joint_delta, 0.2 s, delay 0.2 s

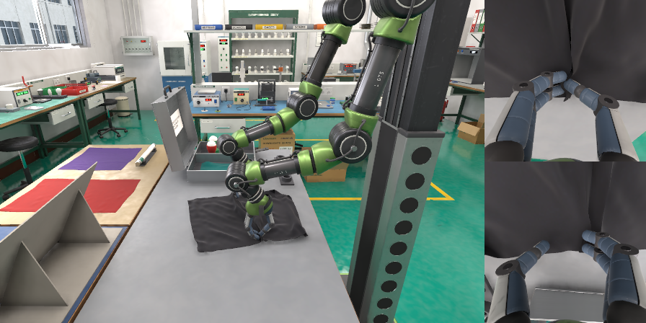R joints -17 16 57 3 -113 4, 452 -104 27, 0 0 -100, 98 22 0, 50, tips 0 -33 146, 12 34 147, -12 34 147. L joints -6 5 70 9 -114 14, 403 172 16, 0 0 -100, -99 -13 0, 0, tips 0 7 142, 12 -6 144, -12 -7 144. Torso joints 793. Base. Camera 449 1000 634, 1 -92 -39, -100 -1 -1

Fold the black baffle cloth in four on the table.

R501496516500486500512t500493500i500506499m500506500 L500500498500502500500t500482490i500515493m500517492 B500500500
